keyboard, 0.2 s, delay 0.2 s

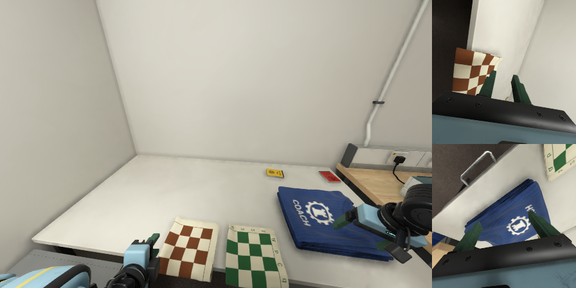R 425 429 274, -1 94 33, -87 -17 46, 100. L -184 460 264, -3 50 86, 1 -87 50, 34. Base. Head 0 25. Camera 1441, 0 42 91, 100 0 0

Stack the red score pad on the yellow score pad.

B 8 -30 3.6
